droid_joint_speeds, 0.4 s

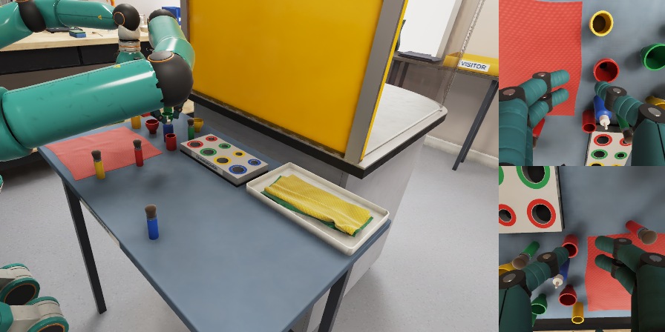R joints 124 53 -71 87 100 -100 -117, 551 -97 129, 0 -1 -100, -100 0 0, 28, tips 0 -23 146, 12 22 146, -12 22 147. L joints 132 53 -83 86 -73 91 62, 551 83 125, -1 -1 -100, 100 1 -1, 28, tips 0 23 145, 12 -22 146, -12 -22 147. Torso joints 343. Base. Camera 82 -827 470, 65 57 -50, 69 -72 7

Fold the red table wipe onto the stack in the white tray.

[0.00, 0.00, 0.00, 0.00, 0.00, 0.00, 0.00, 0.78, 0.000, 0.000, 0.000, 0.000, 0.000, 0.000, 0.000, 0.000, 0.000, 0.00, 0.00, 0.00, 0.00, 0.00, 0.00, 0.00, 0.78, 0.000, 0.000, 0.000, 0.000, 0.000, 0.000, 0.000, 0.000, 0.000, 0.000, 0.000, 0.035, 0.000]
